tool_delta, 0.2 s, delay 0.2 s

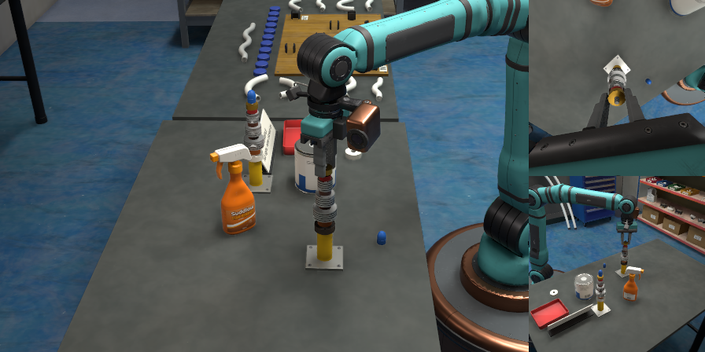R 91 735 1213, 0 100 0, 55 0 83, 28. Camera 967, -2 53 85, 100 4 0

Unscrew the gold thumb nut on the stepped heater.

R500500497500500401472
